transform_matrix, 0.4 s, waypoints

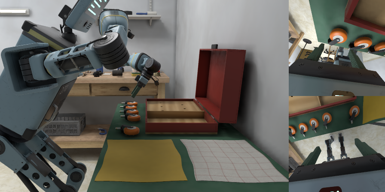R 351 -99 1073, 0 0 -100, 0 -100 0, 110. L 433 242 878, -56 -2 -83, 4 -100 0, 79. Base. Camera 471 -1185 1150, 2 98 -19, 100 -2 0
right matrix: 1.000 0.000 -0.001 0.351 0.000 -1.000 0.001 -0.099 -0.001 -0.001 -1.000 1.073; gripper: 0.110
left matrix: 0.827 0.036 -0.561 0.433 0.028 -0.999 -0.023 0.242 -0.561 0.003 -0.828 0.878; gripper: 0.079
base: 0.000 0.000 0.000

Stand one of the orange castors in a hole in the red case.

left matrix: 0.828 0.045 -0.559 0.429 0.036 -0.999 -0.028 0.243 -0.559 0.003 -0.829 0.818
